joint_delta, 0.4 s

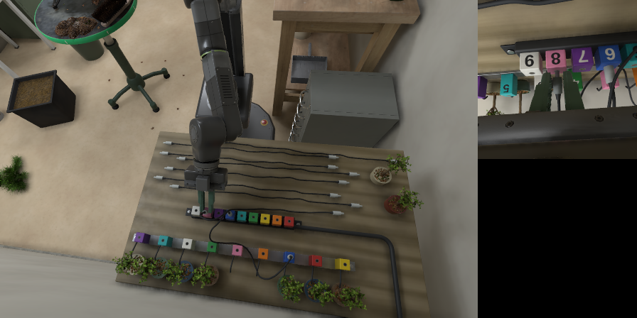R joints -16 22 95 -32 23 42, 645 66 59, 70 -1 -71, 1 100 0, 14. Torso joints 254. Base. Camera 784 221 740, -40 -11 -91, -11 99 -7

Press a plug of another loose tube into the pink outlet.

R499498498505505495511 B500500500
